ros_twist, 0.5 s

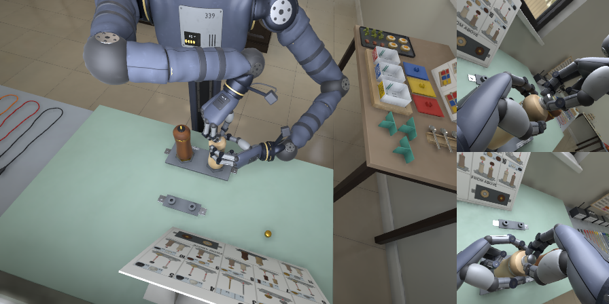R 379 62 187, 0 0 -100, 64 -77 0, 12, tips 15 33 124, 23 59 124, 6 60 125, -10 42 56, -22 42 51. L 382 66 150, -50 -87 0, -87 50 0, 47, tips 15 -15 124, 24 -76 125, 7 -77 126, -10 -43 56, -22 -42 51. Base. Camera 788 42 711, -55 8 -83, 1 100 9

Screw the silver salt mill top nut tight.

right_twist: {linear: {x: 0.000, y: 0.001, z: 0.000}, angular: {x: 0.00, y: 0.00, z: 0.03}}
right_gripper: {position: 0.017}
right_thumb: {thumb_x: -0.005, thumb_y: -0.038, thumb_z: 0.011}
right_index: {index_x: 0.003, index_y: 0.020, index_z: 0.004}
right_middle: {middle_x: 0.001, middle_y: 0.022, middle_z: 0.006}
right_ring: {ring_x: 0.000, ring_y: 0.000, ring_z: 0.000}
right_little: {little_x: 0.000, little_y: 0.000, little_z: 0.000}
left_twist: {linear: {x: 0.000, y: 0.000, z: 0.000}, angular: {x: 0.00, y: 0.00, z: 0.00}}
left_gripper: {position: 0.032}
left_thumb: {thumb_x: 0.000, thumb_y: 0.000, thumb_z: 0.000}
left_index: {index_x: 0.000, index_y: 0.000, index_z: 0.000}
left_middle: {middle_x: 0.000, middle_y: 0.000, middle_z: 0.000}
left_ring: {ring_x: 0.000, ring_y: 0.000, ring_z: 0.000}
left_little: {little_x: 0.000, little_y: 0.000, little_z: 0.000}
cmd_vel: {linear: {x: 0.000, y: 0.000}, angular: {z: 0.000}}
